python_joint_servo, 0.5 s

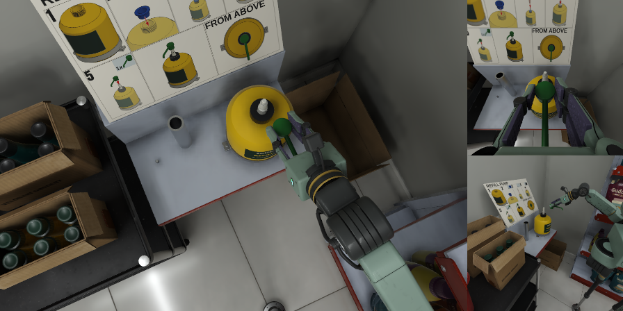R joints 118 100 -55 115 -76 64 14, 598 -351 301, 80 -11 -60, -14 -99 0, 34. Torso joints 574. Base. Camera 488 -169 1005, 17 -11 -98, -53 -85 0
arm.servo_j([2.065, 1.742, -0.960, 2.001, -1.329, 1.119, 0.239])
arm.gripper.move(0.034)
torso.move(0.574)
base.move(0.000, 0.000, 0.000)

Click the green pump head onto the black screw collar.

arm.servo_j([1.924, 1.788, -1.041, 1.892, -1.395, 1.072, 0.264])
arm.gripper.move(0.024)
